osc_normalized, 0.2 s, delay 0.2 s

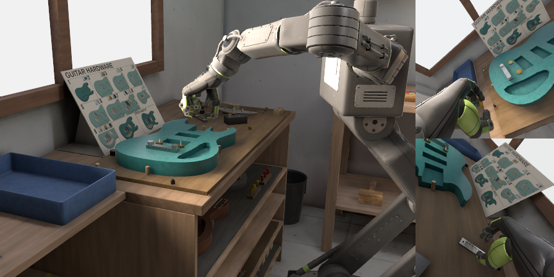R 491 -488 75, 0 1 -100, 90 44 0, 27, tips 15 26 124, 24 68 125, 6 68 125, -10 40 66, -21 39 60. L 483 178 185, 0 0 -100, -96 30 0, 11, tips 17 -28 106, 17 -65 108, 7 -44 74, -10 -40 66, -21 -39 59. Base. Camera 457 1360 496, 0 -96 -29, -100 -1 1

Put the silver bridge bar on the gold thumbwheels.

[0.003, 0.008, -0.098, 0.001, 0.001, -0.014, 0.43, 0.000, 0.000, 0.000, 0.000, 0.000, 0.000, 0.000, 0.000, 0.000, 0.000, 0.000, 0.000, 0.000, 0.000, 0.000, 0.000, 0.000, 0.000, 0.000, 0.000, 0.000, 0.76, 0.000, 0.000, 0.000, 0.000, 0.000, 0.000, 0.000, 0.000, 0.000, 0.000, 0.000, 0.000, 0.000, 0.000, 0.000, 0.000, 0.000, 0.000]
